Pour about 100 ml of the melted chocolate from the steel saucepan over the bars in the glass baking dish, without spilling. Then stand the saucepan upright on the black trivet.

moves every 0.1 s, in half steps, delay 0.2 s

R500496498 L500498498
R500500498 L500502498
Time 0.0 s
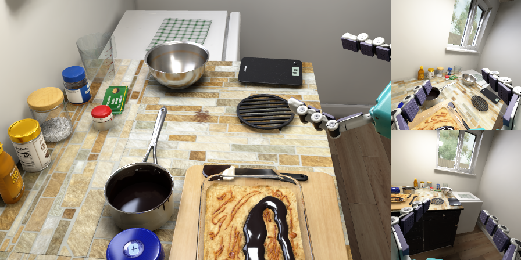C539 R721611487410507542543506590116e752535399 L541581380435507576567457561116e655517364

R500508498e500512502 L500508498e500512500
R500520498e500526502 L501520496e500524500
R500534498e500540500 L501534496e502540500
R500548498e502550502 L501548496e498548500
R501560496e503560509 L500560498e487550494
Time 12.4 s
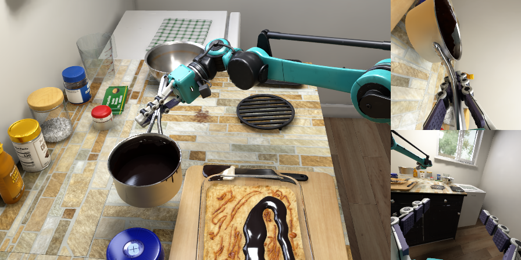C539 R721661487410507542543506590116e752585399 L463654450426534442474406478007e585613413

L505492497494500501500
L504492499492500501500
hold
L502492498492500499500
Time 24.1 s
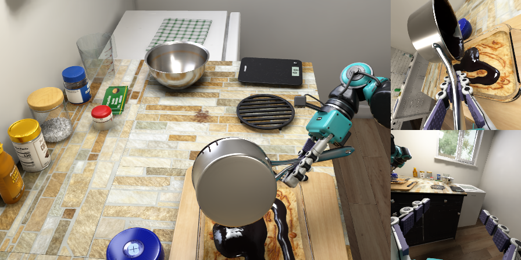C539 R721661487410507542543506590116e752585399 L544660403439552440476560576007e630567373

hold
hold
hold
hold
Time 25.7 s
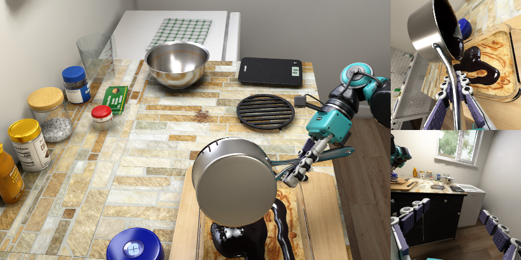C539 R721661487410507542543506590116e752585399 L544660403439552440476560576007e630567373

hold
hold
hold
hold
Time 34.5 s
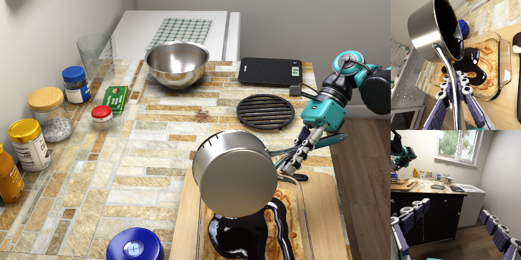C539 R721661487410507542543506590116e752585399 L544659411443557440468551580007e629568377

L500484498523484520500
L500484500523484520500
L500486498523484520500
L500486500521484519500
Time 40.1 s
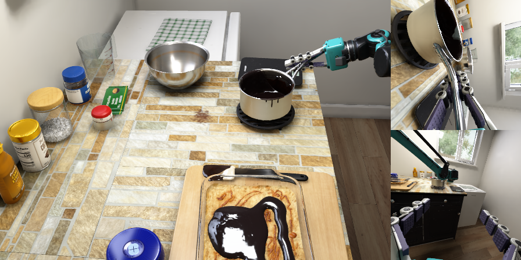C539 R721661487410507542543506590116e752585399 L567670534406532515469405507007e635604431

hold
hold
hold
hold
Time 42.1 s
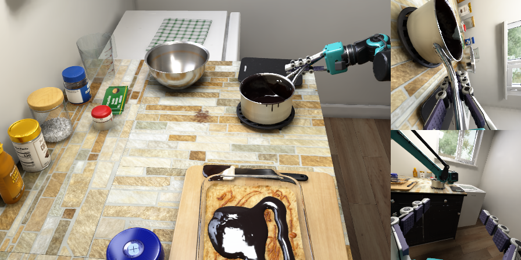C539 R721661487410507542543506590116e752585399 L568674534407532515468405507007e635606432

L500492498498500502500
L498490498498498498500
hold
hold
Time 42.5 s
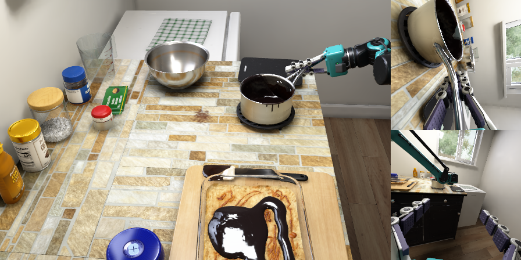C539 R721661487410507542543506590116e752585399 L568675534406531515470405508007e635607433

hold
hold
hold
hold
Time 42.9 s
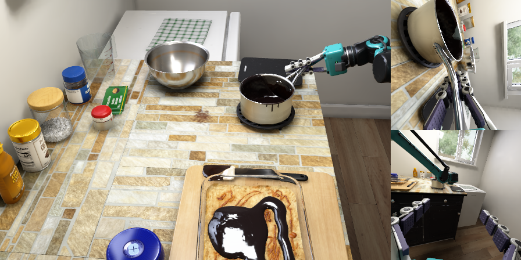C539 R721661487410507542543506590116e752585399 L568675535406532515469405508007e635607432

hold
hold
hold
hold
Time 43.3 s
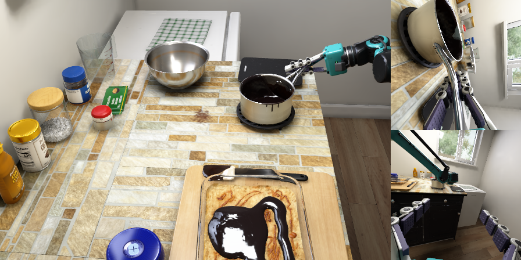C539 R721661487410507542543506590116e752585399 L568675534406532515469405508007e635607432

L503496496
L501500496502500498540
L501500496502500498540
L500500498502500498540
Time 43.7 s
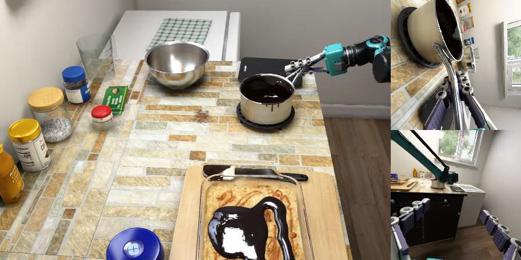C539 R721661487410507542543506590116e752585399 L568675534406532515469405507007e635607432

L500498498500500498539
hold
hold
hold
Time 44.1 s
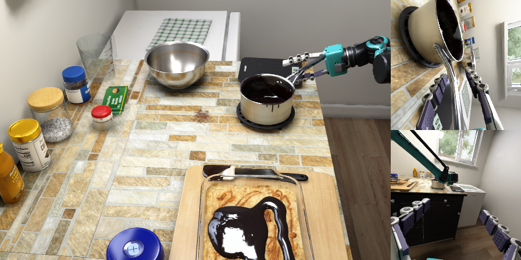C539 R721661487410507542543506590116e752585399 L568675534407532515468405506049e635607432

hold
hold
L503496496
L507494491
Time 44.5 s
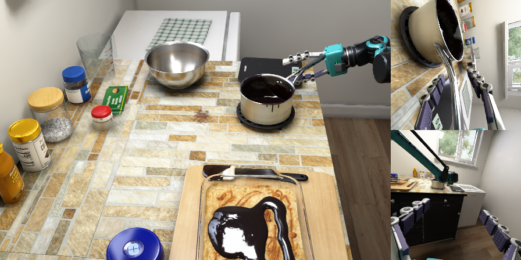C539 R721661487410507542543506590116e752585399 L568675534407533515468406507058e635606432

L524488475
L542480460
L559470444
L566460435
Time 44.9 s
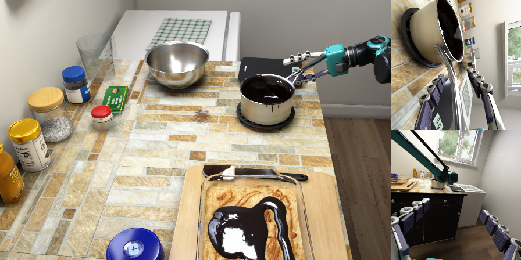C539 R721661487410507542543506590116e752585399 L569675534407533515468406507058e635605432

L564440439
L555418445500498500500
L545396456
L536384463
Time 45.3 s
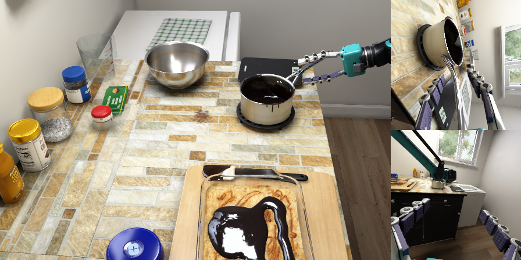C539 R721661487410507542543506590116e752585399 L578671525407533516468406507058e640596425

L531384468
L526394474
L517422480
L510450487
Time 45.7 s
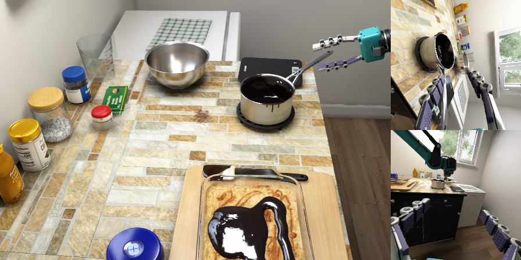C539 R721661487410507542543506590116e752585399 L586653518407533515467406507058e643586414

hold
hold
L500494498
hold
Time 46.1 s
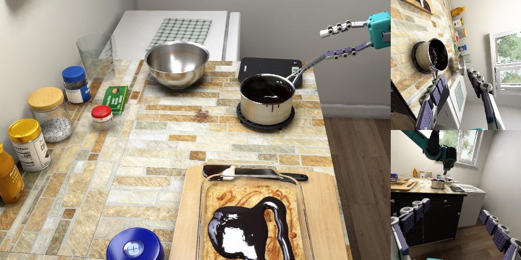C539 R721661487410507542543506590116e752585399 L588643515407533515467406507058e643582409

L500496498
hold
hold
hold
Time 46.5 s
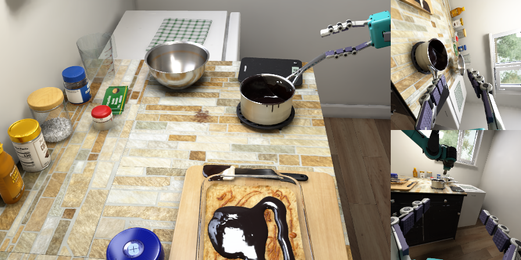C539 R721661487410507542543506590116e752585399 L588642515407533515468406507058e643581409

L498498498
hold
hold
L498498500
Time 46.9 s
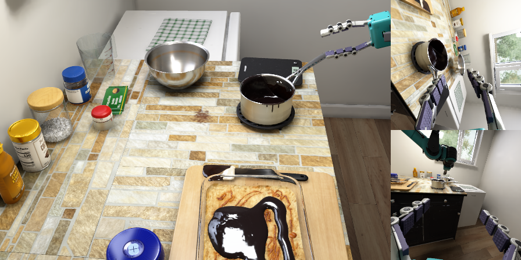C539 R721661487410507542543506590116e752585399 L588642516407533515468406506058e643582409

hold
hold
hold
hold
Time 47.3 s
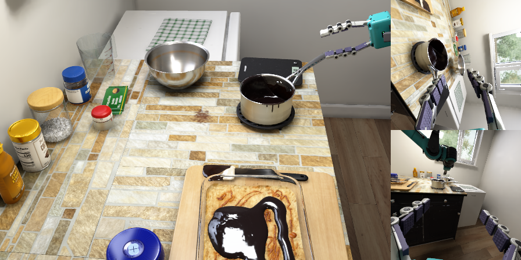C539 R721661487410507542543506590116e752585399 L588643516407533515468406506058e643582409

hold
hold
hold
hold
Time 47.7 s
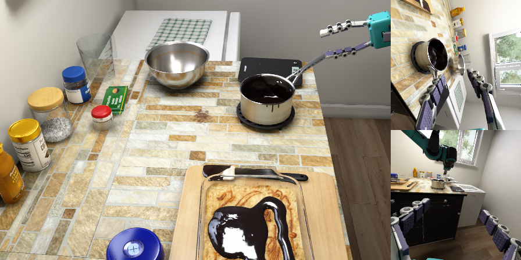C539 R721661487410507542543506590116e752585399 L588643516407533515468406506058e643582409

hold
hold
hold
hold
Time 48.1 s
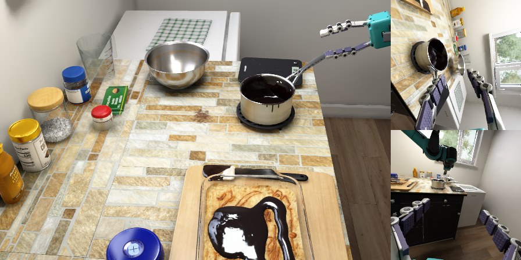C539 R721661487410507542543506590116e752585399 L588643516407533515468406506058e643582409

done
